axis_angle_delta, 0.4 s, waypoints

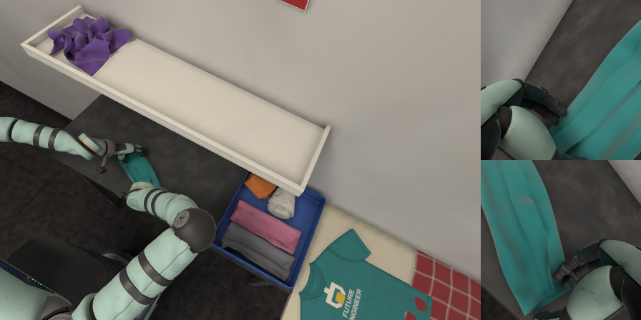R 435 -115 834, -32 0 -95, 95 -1 -32, 39, tips 13 13 104, 18 65 106, 3 65 106. L 551 85 815, 7 -4 -100, -86 50 -8, 49, tips 12 -8 104, 18 -70 105, 3 -70 105. Base. Camera 272 -413 1776, 45 11 -89, 45 -89 12

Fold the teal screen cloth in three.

right position: -0.6 0.4 0.2; rotation: 0.00 0.02 -1.00 5.2; gripper: 3.9; thumb: 0.0 0.0 0.0; index: 0.0 0.0 0.0; middle: 0.0 0.0 0.0
left position: 0.0 0.0 -0.2; rotation: -0.64 0.18 0.75 0.1; gripper: 4.9; thumb: 0.0 0.0 0.0; index: 0.0 0.0 0.0; middle: 0.0 0.0 0.0
base: 0.0 0.0 0.0
